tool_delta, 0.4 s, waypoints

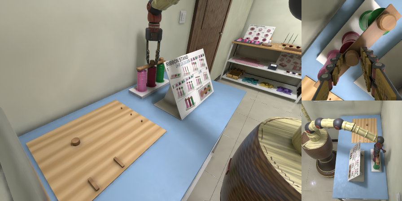R 25 285 882, 1 100 0, 100 -1 7, 38. Base. Camera 1262, 3 55 83, 100 -5 0

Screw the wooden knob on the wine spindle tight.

R500500500501501473482 B500500500
